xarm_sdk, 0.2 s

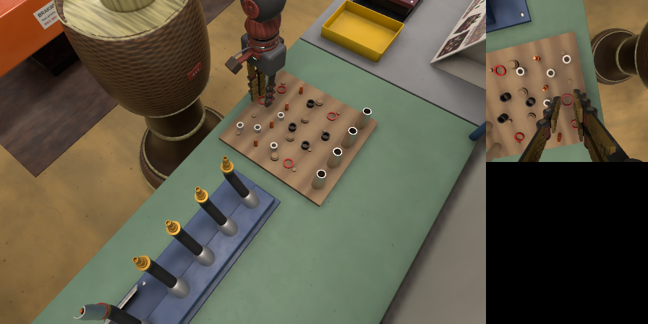R 448 -3 70, 1 0 -100, -97 23 -1, 25. Camera 719 -423 711, -29 33 -90, 82 58 -5
arm.set_servo_cartesian([447.5, -3.1, 70.1, -179.5, 0.2, -103.3])
arm.set_gripper_position(158)

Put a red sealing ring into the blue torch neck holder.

arm.set_servo_cartesian([450.7, -37.9, 121.3, -180.2, -0.1, -105.3])
arm.set_gripper_position(119)
